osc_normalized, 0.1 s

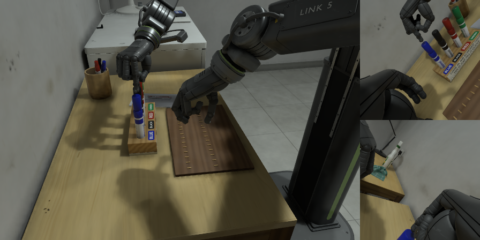R 571 109 926, 15 35 -92, 58 73 37, 0, tips 18 37 67, 15 39 104, 5 36 63, -8 34 56, -19 32 50. L 452 229 904, 0 0 -100, -96 29 0, 31, tips 12 -17 105, 20 -61 105, 6 -62 105, -8 -34 56, -18 -32 50. Base. Camera 554 683 1195, -13 -83 -54, -99 16 -1

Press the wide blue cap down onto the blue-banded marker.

[0.000, 0.000, 0.000, 0.000, 0.000, 0.000, 1.00, 0.000, 0.000, 0.000, 0.000, 0.000, 0.000, 0.000, 0.000, 0.000, 0.000, 0.000, 0.000, 0.000, 0.000, 0.000, -0.001, 0.002, 0.000, 0.000, 0.000, 0.000, 0.22, 0.000, 0.000, 0.000, 0.000, 0.000, 0.000, 0.000, 0.000, 0.000, 0.000, 0.000, 0.000, 0.000, 0.000, 0.000, 0.000, 0.000, 0.000]
